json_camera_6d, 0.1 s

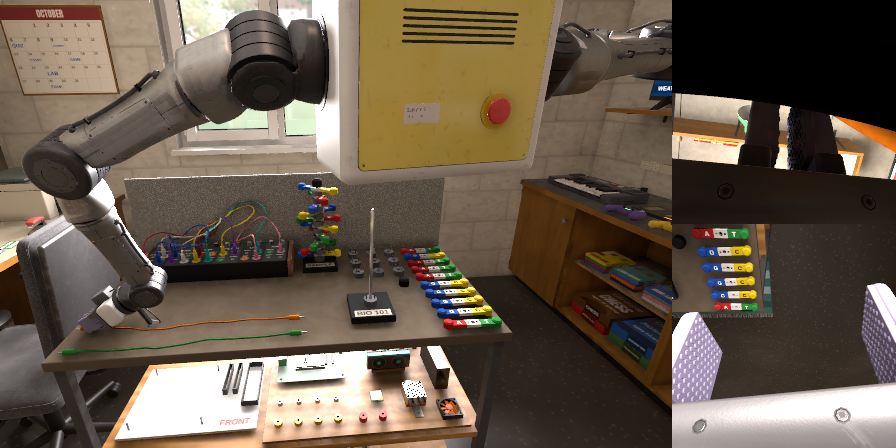R 447 -319 975, 2 93 36, 97 -10 23, 94. L -580 231 819, -86 50 12, 8 36 -93, 10. Camera 528, -1 -93 -36
{"right": {"position": [0.447, -0.319, 0.975], "rotation": [-0.252, -0.343, 0.905, 0.968, -0.104, 0.230], "gripper": 0.094}, "left": {"position": [-0.580, 0.231, 0.819], "rotation": [0.509, 0.786, 0.350, 0.084, 0.359, -0.929], "gripper": 0.010}}

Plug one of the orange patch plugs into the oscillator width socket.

{"right": {"position": [0.446, -0.319, 0.975], "rotation": [-0.253, -0.343, 0.905, 0.967, -0.104, 0.231], "gripper": 0.094}, "left": {"position": [-0.576, 0.193, 0.807], "rotation": [0.520, 0.740, 0.427, 0.146, 0.416, -0.898], "gripper": 0.000}}
